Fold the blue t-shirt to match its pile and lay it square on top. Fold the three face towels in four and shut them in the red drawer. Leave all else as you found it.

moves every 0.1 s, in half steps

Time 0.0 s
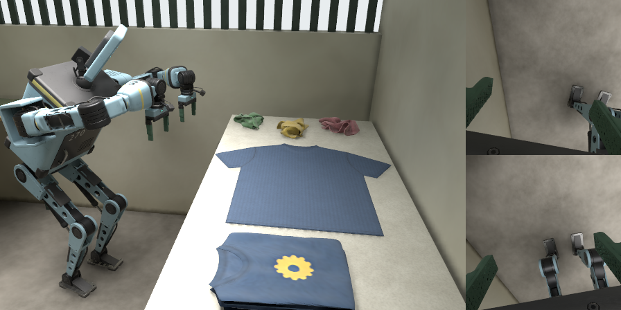C524 R419660662499600500458500409110e374614600 L441672758500600499458499409110e392632816

hold
E490499
E466496
E433493
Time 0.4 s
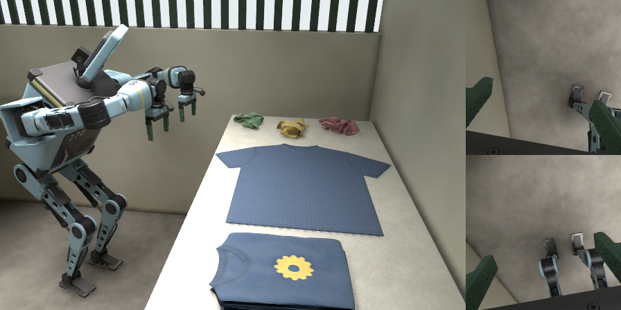C524 R419660662499600500458500409110e374614600 L441672758500600499458499409110e392632816

E400489
E377487
E370486
E379487
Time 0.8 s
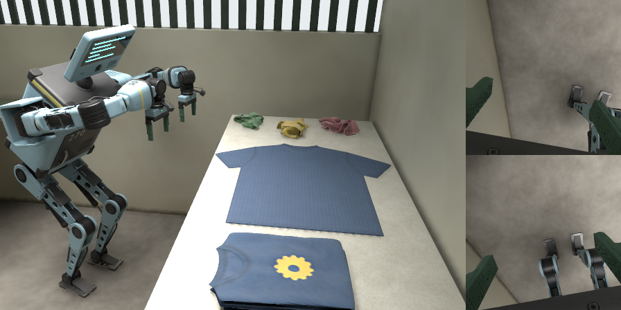C524 R419660662499600500458500409110e374614600 L441672758500600499458499409110e392632816

E404489
E439493
hold
hold
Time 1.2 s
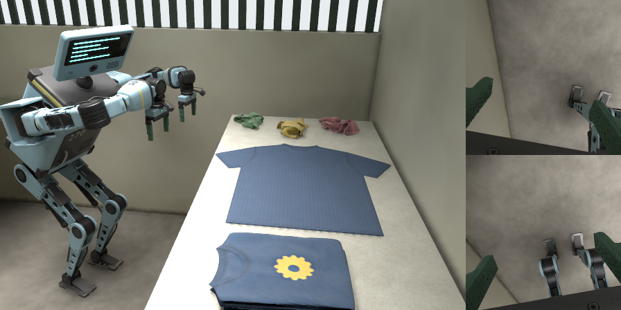C524 R419660662499600500458500409110e374614600 L441672758500600499458499409110e392632816

hold
hold
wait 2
R477500467
R456498432
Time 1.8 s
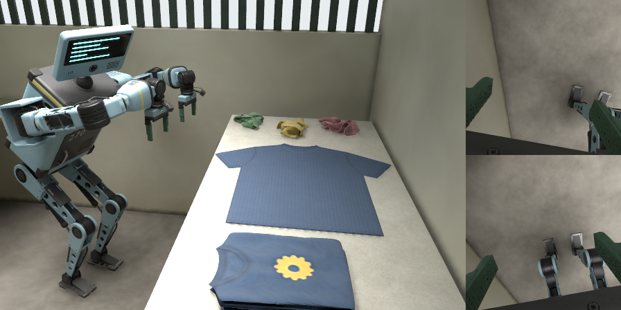C524 R418660661499600500458500409110e372615597 L441672758500600499458499409110e392632816

R445498416
R445498418
R446498420
R448498419e441504427
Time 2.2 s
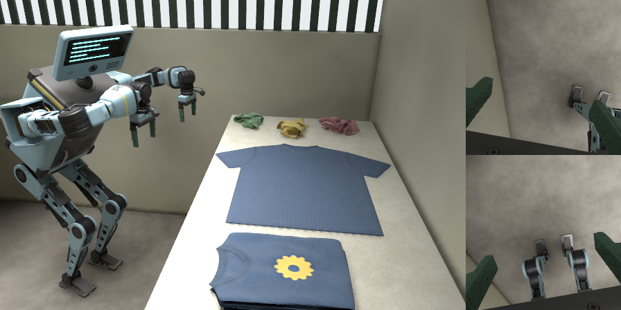C524 R407660644500600500458500409110e362616578 L441672758500600499458499409110e392633816

R446498417e437502430
R445498418e433506436
R446498420e427506438
R448500419e425506445
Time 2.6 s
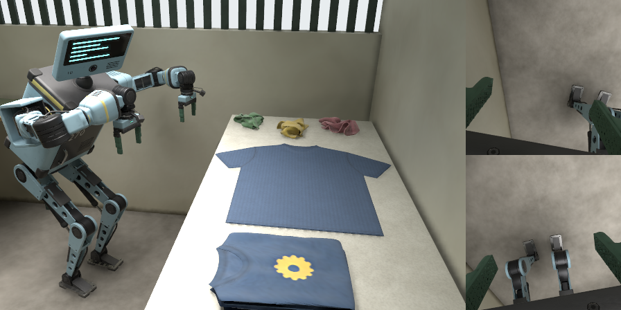C524 R394660624500600500458500409110e347617563 L441672758500600499458499409110e392633816

R449496420
R446498420
R446498420
R447498421
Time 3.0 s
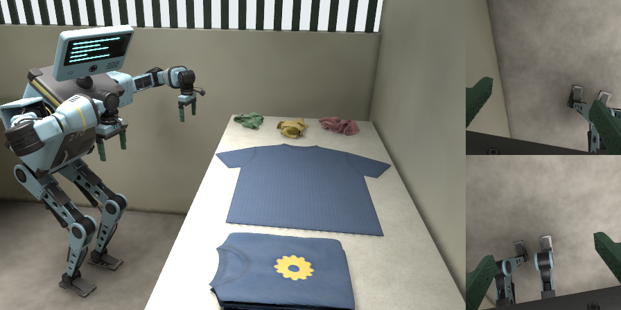C524 R382659606500600500458500409110e328620553 L441672758500600499458499409110e392633816

R449498420
R448498419e407508476
R446498420
R446498420
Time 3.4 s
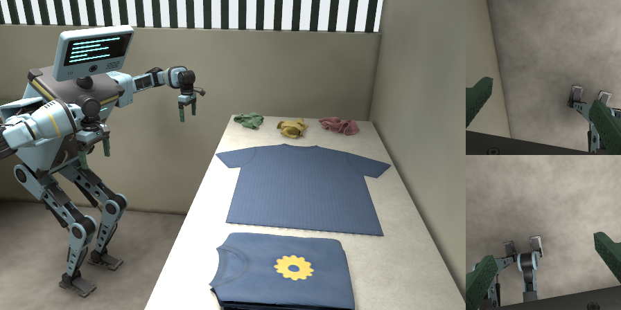C524 R371659589500600500458500409110e308623547 L441672758500600499458499409110e392633816

R449498420
R448498419
R446498420
R446498420
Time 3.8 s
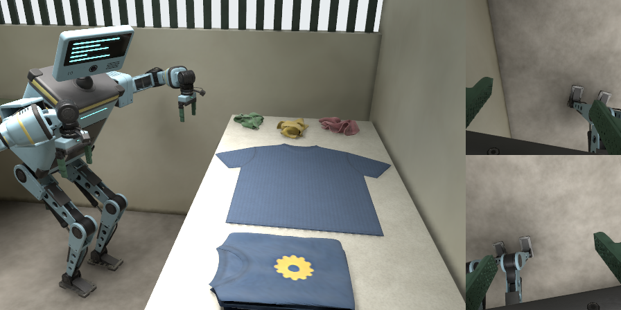C524 R361658573499600501458500409110e290627546 L441672758500600499458499409110e392633816

R449498420
R451498426
R469498453
hold
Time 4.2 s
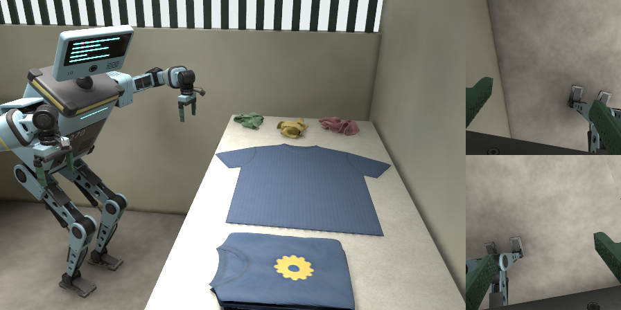C524 R350658557499600501458500409110e278629548 L441672758500600499458499409110e392633816

hold
hold
E502500
E519496
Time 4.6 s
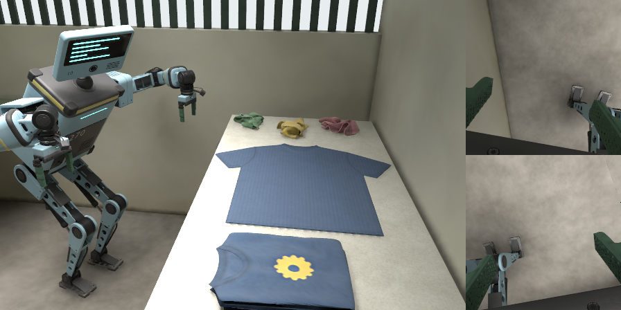C524 R350658556499600500458500409110e278629548 L441672758500600499458499409110e392633816

E546490
E573484
E583482
E571485
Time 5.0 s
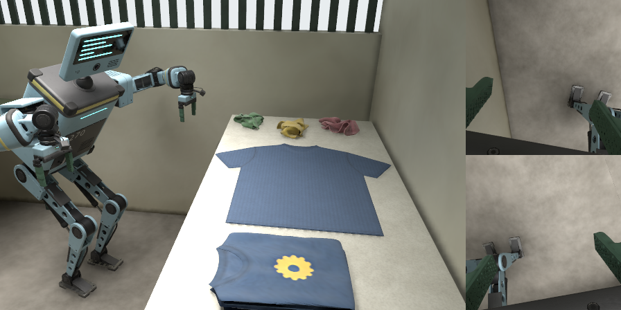C524 R350658556499600500458500409110e278629548 L441672758500600499458499409110e392633816

hold
hold
hold
hold
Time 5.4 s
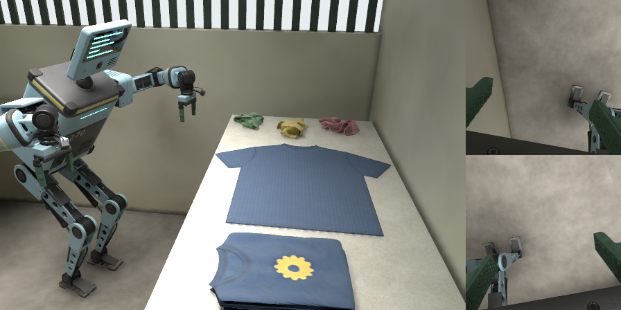C524 R350658556499600500458500409110e278629548 L441672758500600499458499409110e392633816

hold
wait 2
E499505
E495526
E488558
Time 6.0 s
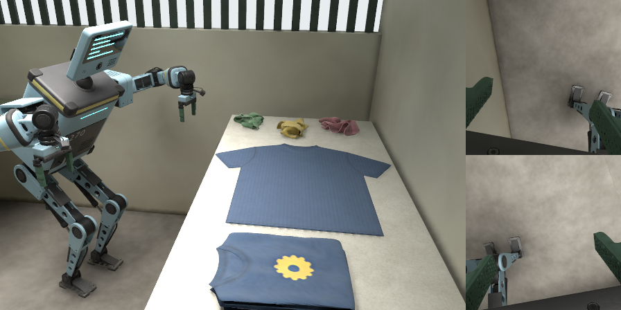C524 R350658556499600500458500409110e278629548 L441672758500600499458499409110e392633816

E482590
E477611
E477614
E480597
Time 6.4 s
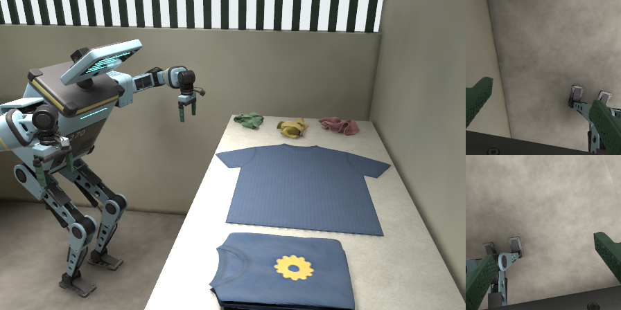C524 R350658556499600500458500409110e278629548 L441672758500600499458499409110e392633816

E487564
hold
hold
hold
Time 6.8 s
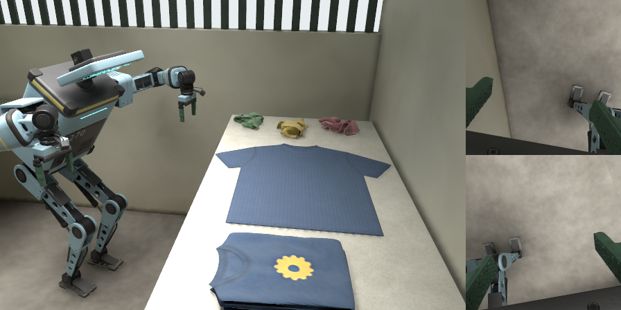C524 R350658556499600500458500409110e278629548 L441672758500600499458499409110e392633816

hold
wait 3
R500494500e498494501 L500492500e498490501
R500478500e500486500 L500478500e496472502
R500462500e506482499 L500464500e495450503
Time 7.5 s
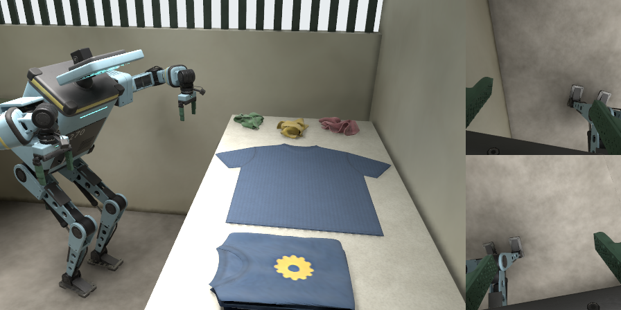C524 R350655556499600500458500409110e278628548 L441670758500600499458499409110e392630816

R500458500e508482498 L500458500e496442502
R500464500499500498500e506484499 L500462500499500498500e496448502
R500462500e504478500 L500464500e494444501
R500464500e504474500 L500464500e494440501
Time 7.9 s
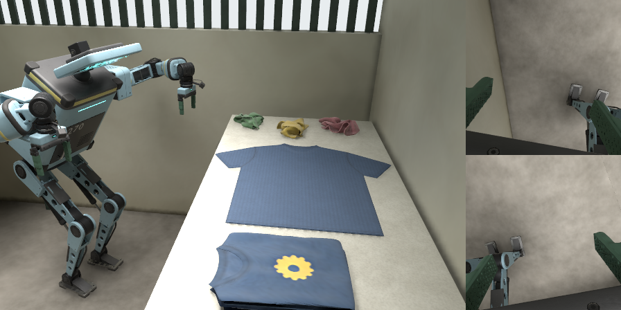C524 R350648557500600500458500409110e279623548 L441662758500600499458499409110e391617816

R500464500e506474499 L500466500e496442500
R500466500e506476499 L500464500e496442500
R500460500e507472501 L501460502e495436498
R500458500e507466501 L501458502e497434497
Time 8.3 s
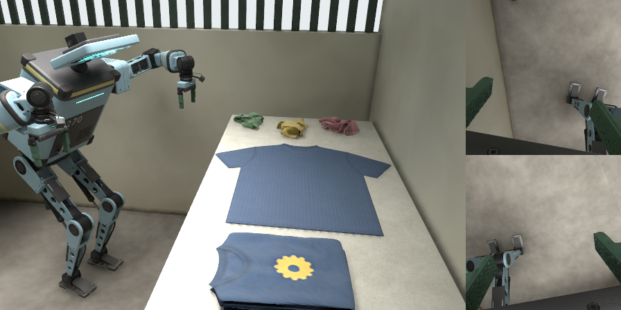C524 R350639557500600500458500409110e281618548 L441654758501600499458499409110e390604816

R500462500e503460501 L500462500e497434497
R500474500501500502500e496460502 L500474500501500502500e498440496
Re498476501 Le502464495
R502500499
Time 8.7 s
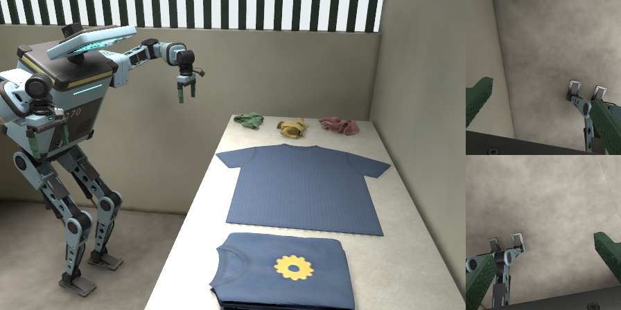C524 R350632556500600500458500409110e280610549 L441647758500600499458499409110e389592815

hold
hold
hold
hold
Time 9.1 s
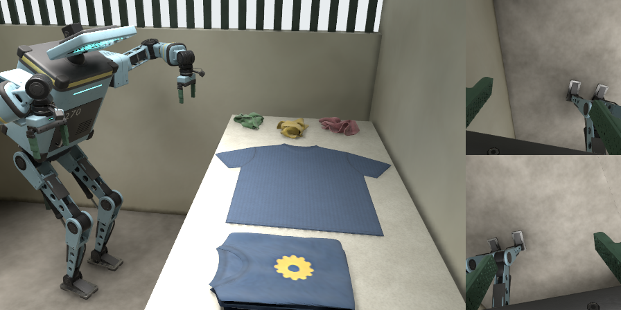C524 R350633556499600500458500409110e280611549 L441647758500600499458499409110e389592815

B503498501
B510495504
B518491507
B527487510
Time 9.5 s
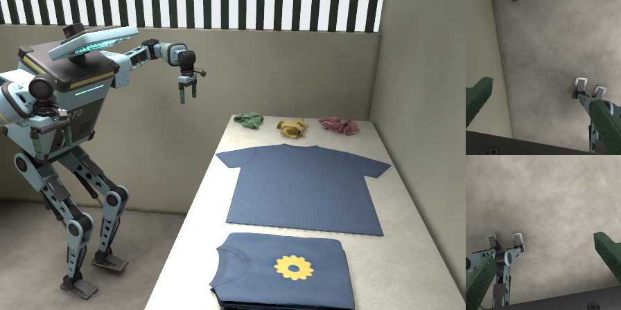C524 R355632553500600500459500409110e285611545 L444647756500600499459499409110e391592813

B534483512
L501500497 B540479515
B545476517
B551474519
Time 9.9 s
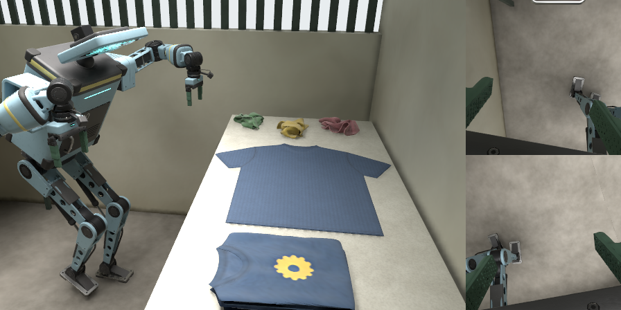C524 R375633539500600500464500407110e303611529 L454647746500600499464499407110e397593802

B555473520
B559471522
B561470523
B562469523
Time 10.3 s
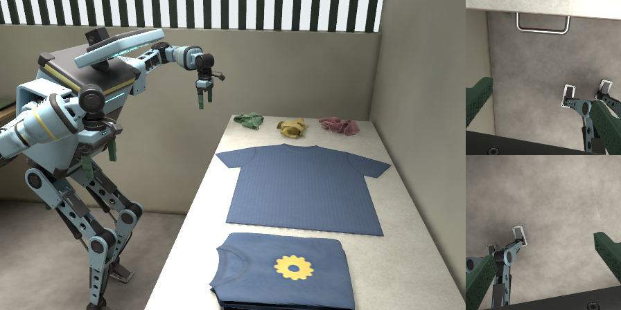C524 R404633522499600500470500405110e332611508 L469647734500600499470499405110e408593786

B562469523
B562470523
B560471522
B557471521
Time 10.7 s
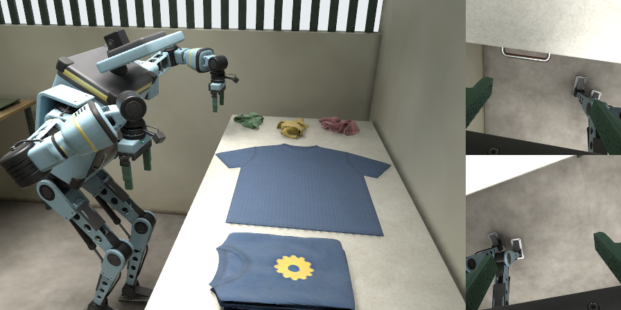C524 R435633506499600500477500403110e364611487 L485647722500600499477499403110e421593770

B553473520
B549476518
B543478516
B537481514
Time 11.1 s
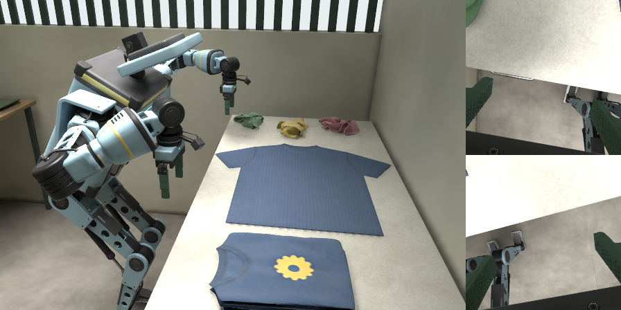C524 R459633495499600500482500402110e391611472 L498647714500600499482499402110e432593757

B530485512
R496498501 B522489509
B515492505
B507496502
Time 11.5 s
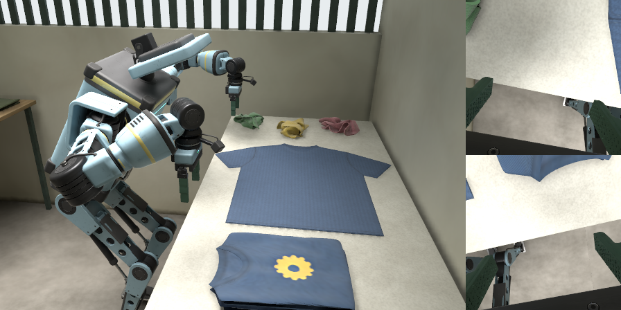C524 R470633491499600500484500401110e404611465 L503647710500600499484499401110e437592752

hold
hold
hold
hold
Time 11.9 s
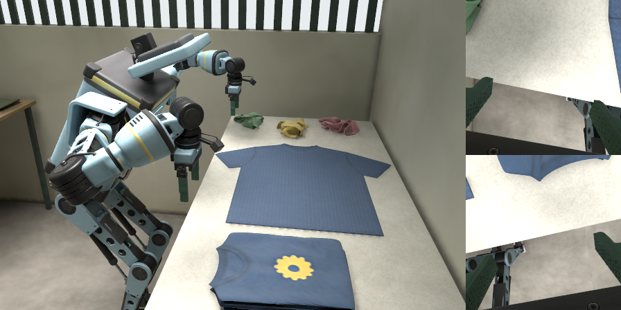C524 R469632492499600500484500401110e404611465 L503647711500600499484499401110e437592752

hold
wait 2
E500496
E500477
E500449
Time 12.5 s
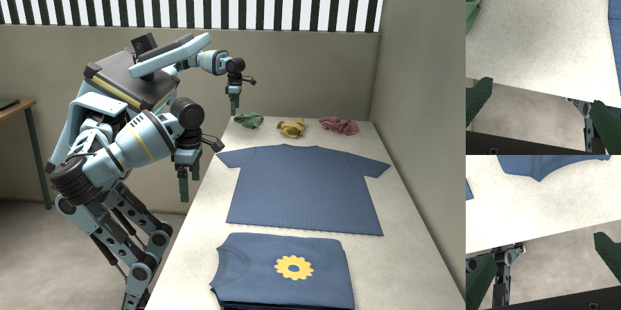C524 R469633491499600500484500401110e404611465 L503647710500600499484499401110e437592752

E500427
E500424
E500445
hold
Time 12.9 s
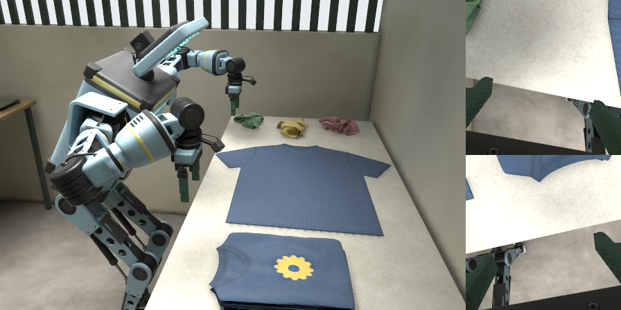C524 R469633491499600500484500401110e405611465 L503647710500600499484499401110e437592752

hold
hold
hold
hold
hold
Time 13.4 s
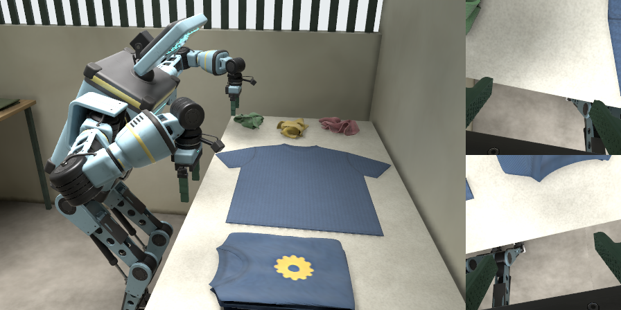C524 R469633491499600500484500401110e405611465 L503647710500600499484499401110e437592752

R508510511500500500460 L495504485500500500460
R518518523500500500460 L491510469500500500460
R525526530500500500460 L487514459500500500460
R528530536500500500460 L486514454500500500460
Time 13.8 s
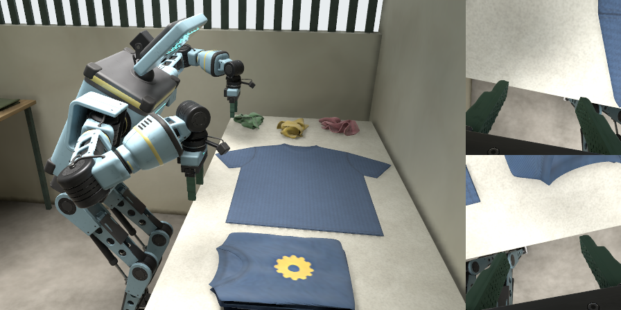C524 R473637496499600500484500401073e409612466 L501649704500600500484500401071e439589750

R533534543500500500464 L485516444500500500467
R538540549e540508508 L481520434
R543546556 L480524424
R546546559 L479524420
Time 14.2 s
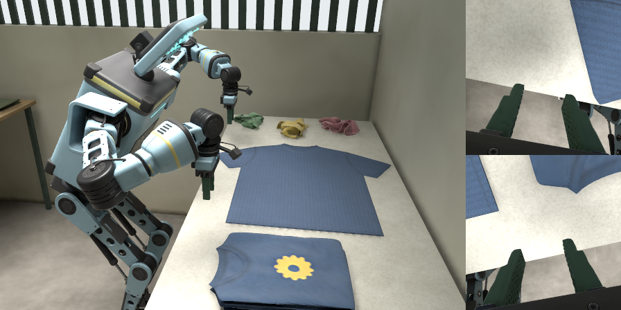C524 R480645506499600500484500401044e418615468 L497654691500600500484500401045e446580745

R547550563 L476526417
R548550561e556514523 L477526417498500498500
R544546558500498498500e550506522 L479524422
R541540552e546510523 L481520430
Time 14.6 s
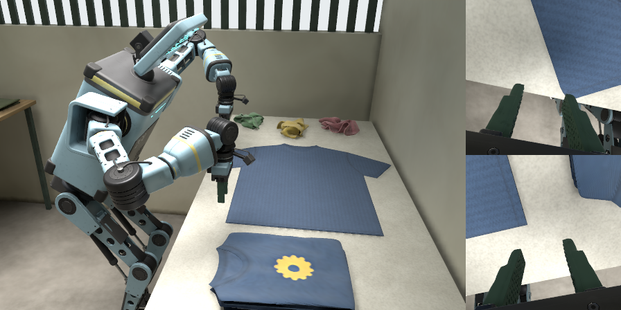C524 R490655519499600500484500401044e431619473 L492659673500600500484500401045e458571734

R536536545 L484518440
R530530538 L487514447
R525526532 L489514455
R519522527 L490512465e528502473
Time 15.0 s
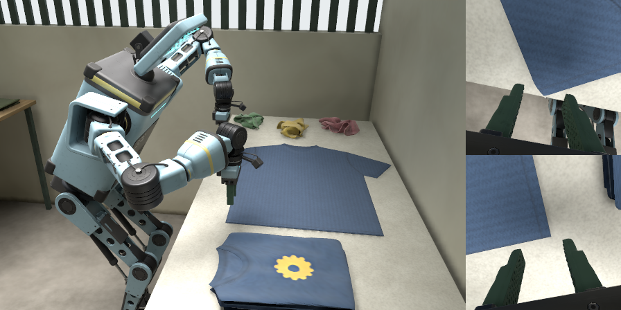C524 R498663529499600500485500401044e440622479 L489663660500600500484500401045e467567723

R510512515 L495506481e517508489
R503504506 Le504504499
hold
R500500500
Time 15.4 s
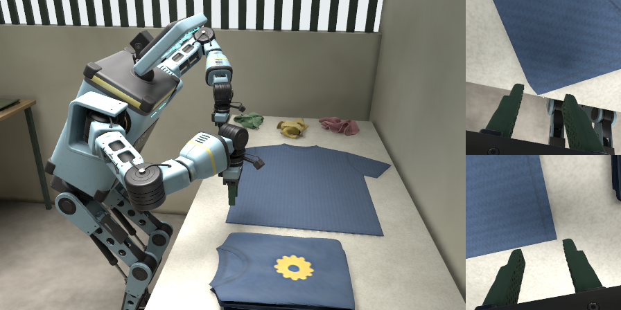C524 R498664530500600500485500401044e442623480 L488664659500600500484500401045e469568722

R500500500 L500502500500498500500
R500512502 L498514500
R497526505 L496526499
R497534507 L496532499
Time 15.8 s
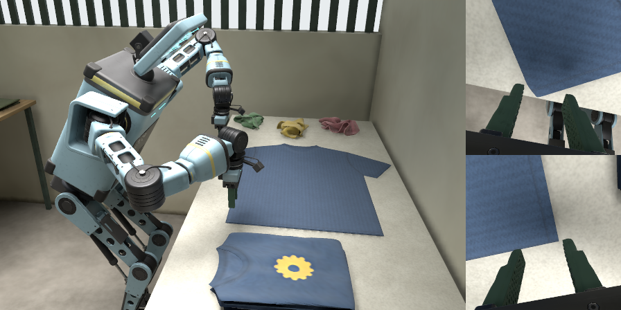C524 R498668531500600500485500401044e441624480 L488668659500600500485500401045e470568721

R497534507 L496532501e517528503
R497532509 L496532501e516540512
R497530509 L498530500e514532510
R497520505 L498518500e508514501
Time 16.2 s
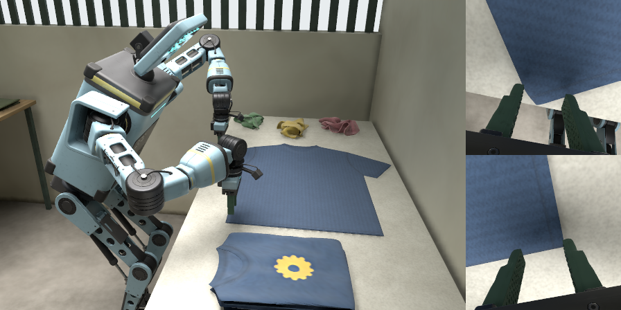C524 R498674532500600500485500401044e441627480 L487674659499600500485500401045e474575722

L500506500
hold
hold
R500504500 L500504500
R498508500 L500508498
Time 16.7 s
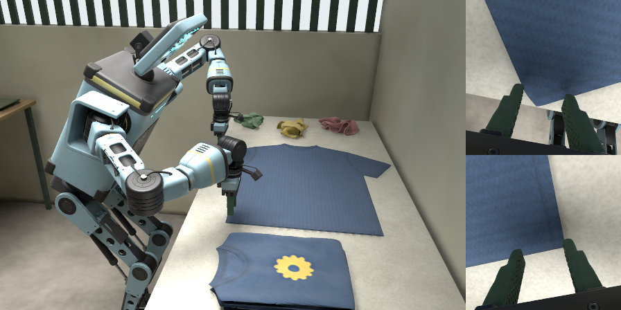C524 R497675532500600500485500401044e441628480 L487675659500600500485500401045e474575721

R498512502 L500512498
R496514503 L500514498
R496518503 L498518500
R496518503 L498520500
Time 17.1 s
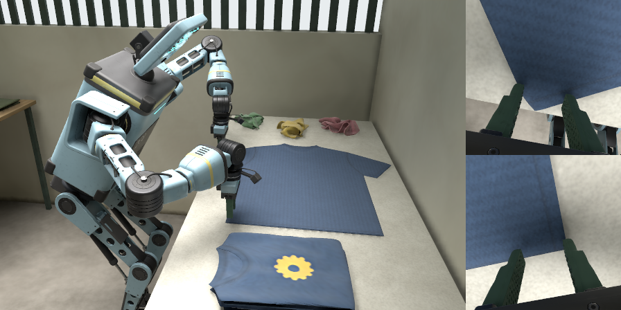C524 R497678533500600500485500401044e440629480 L487678659500600500485500401045e476577720

R497518505 L498518498
R497516505 L498516498e507520505
R496512503 L500514500e504526512
R496508503 L500510500e502522512
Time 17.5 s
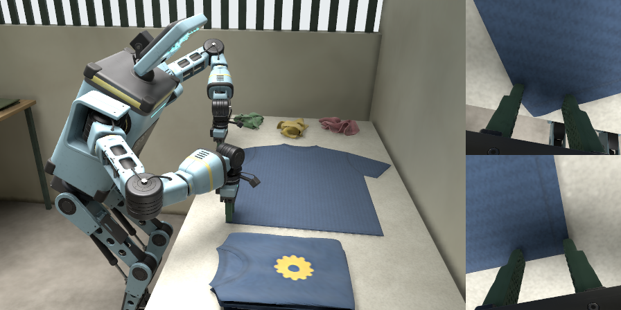C524 R496681534500600500485500401044e440631481 L487682658500600500485500401045e478581720

hold
R500502500
hold
hold
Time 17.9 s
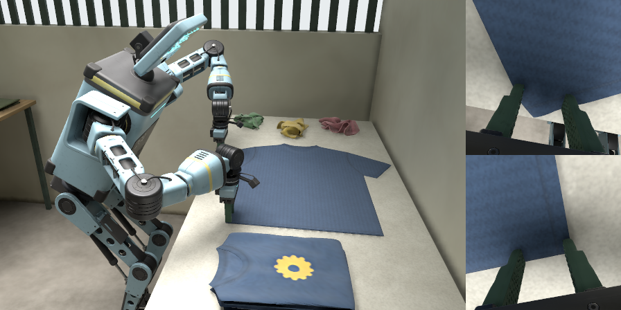C524 R495682534500600500485500401044e440631481 L486682658500600500485500401045e478582721

R502504500
R502506500
hold
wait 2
R501502504500500500497 L500506500500500500497
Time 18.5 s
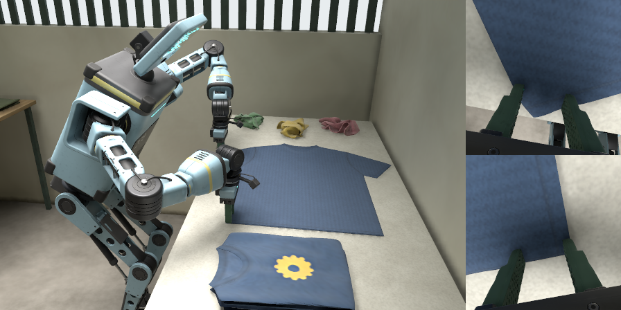C524 R496683534500600500485500401044e440631481 L486682658500600500485499401045e478582721

R501502506 L500506498
R501502506 L500504498500500500497
R501502506500500500497
R501502508 L500504498502500502497
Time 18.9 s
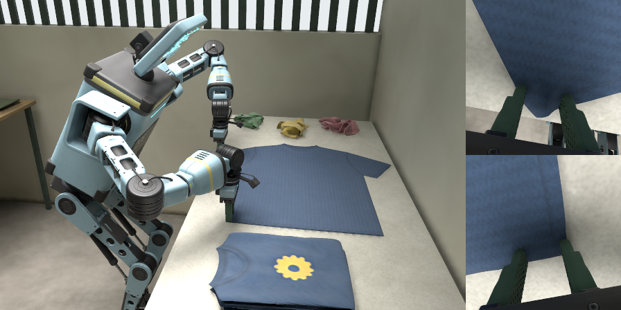C524 R496683535500600500485500401038e440632481 L486682658500600499485499401039e478582721

R501502508500500500497
R501502506 L498504498500500500497
R501502506500500500497 L497504496
R501502506 L498504498500500500497
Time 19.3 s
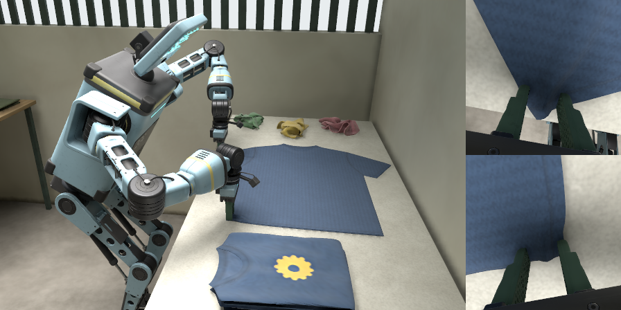C524 R496683536500600500485500401032e441632482 L486682657500600499485499401033e478582720

R501502506500500500497 L500504498
L500504498500500502497
R500502502500500502497
L498504500502500500497
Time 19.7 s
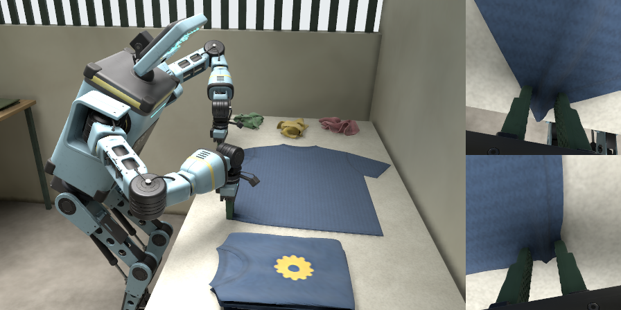C524 R496683537500600500485500401026e442632482 L486682657499600499485499401027e479582720

R502502500500500500497
L498504502500500500497
R500502500500500500497
L500504502500500500497
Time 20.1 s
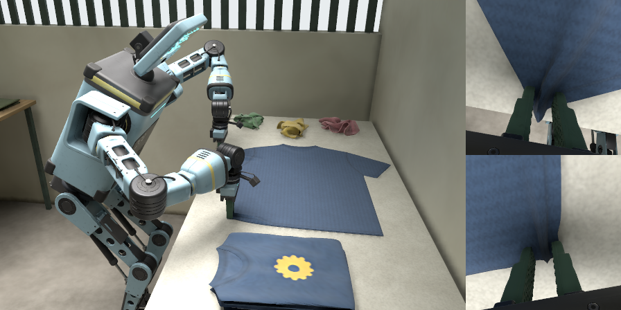C524 R496683537500600500485500401021e442632482 L486682657500600499485499401021e478582720

R500502500500500500497
L498504500502500502497
R500502500500500500497
L500504502500500500497
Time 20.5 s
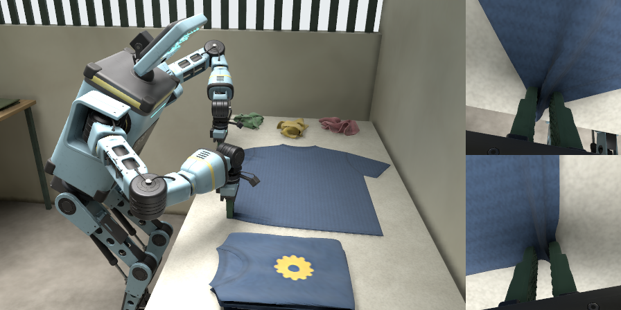C524 R496683537500600500485500401015e442632482 L486682657500600500485500401016e479581720

R500502500500500500497
L498504502500500500497
R500502500500500500497
L498504500502500502497
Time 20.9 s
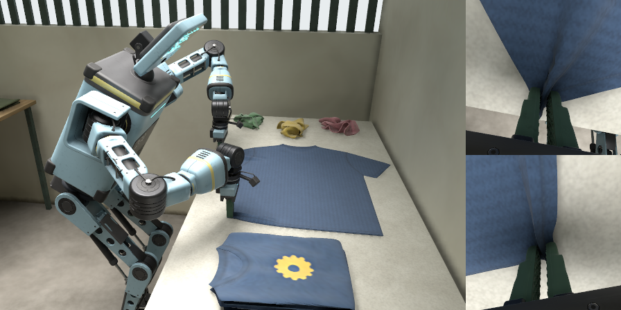C524 R496683537500600499484499401009e442632482 L486682657500600499485499401010e478582720

R500502500500500500497
hold
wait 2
R500502502
R501502504500500502490
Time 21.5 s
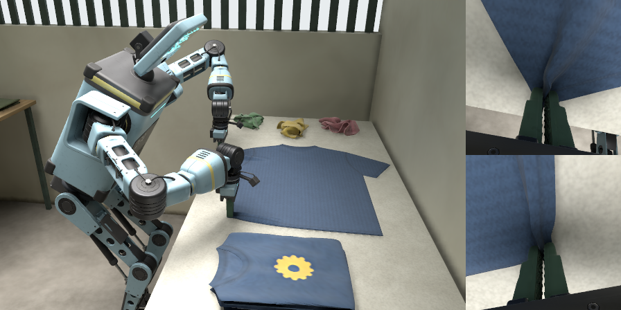C524 R496683537500600499484499401005e442632482 L486682657500600500485500401005e479581720

hold
R503502504 L500504498
hold
R501502504
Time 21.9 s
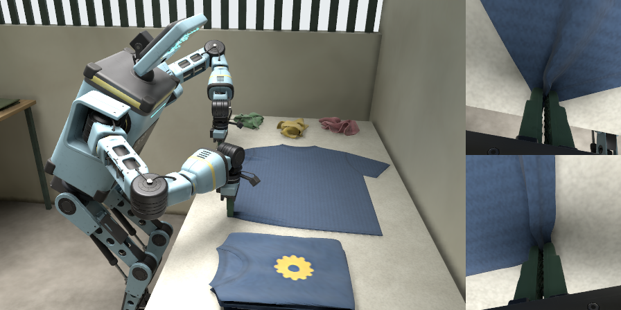C524 R496683538500600500485499401003e443632483 L486682657499600500485500401005e479581719

R500502502
hold
hold
R502496500 L502492500
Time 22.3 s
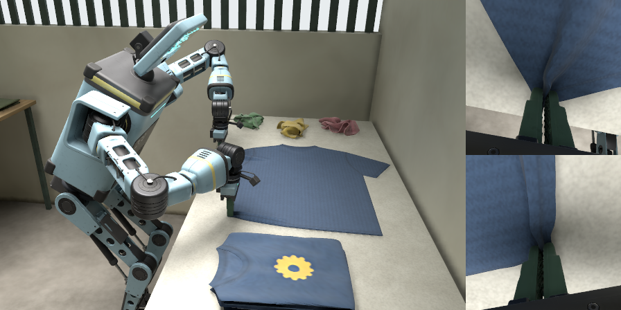C524 R496683538500600500485499401003e443632483 L486682657499600500485500401005e479581719

R504490499 L504480499
R504486499 L508472499
R504484497 L512466498
R506482497 L514462498
